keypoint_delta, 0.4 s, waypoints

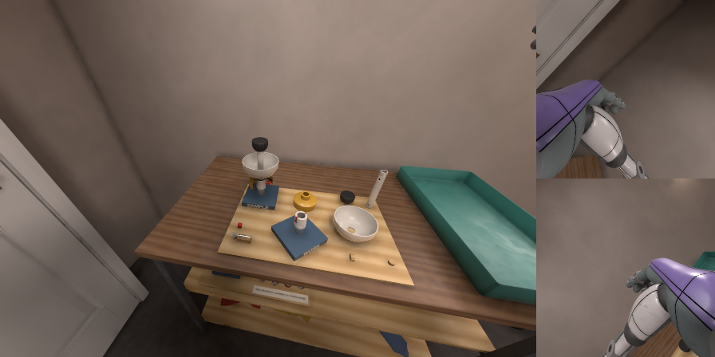R 292 -41 244, -61 12 78, 79 6 61, 96, tips 15 -12 123, 21 106 124, 4 106 125, -13 107 122. L -196 -95 273, 42 11 90, 91 -1 -42, 96, tips 15 12 123, 21 -106 124, 4 -106 125, -13 -107 122. Base. Head 2 35. Camera 464, 0 58 82, 100 0 0

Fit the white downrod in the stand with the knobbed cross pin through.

R500498498 L500499498500500500500500500 B507497515
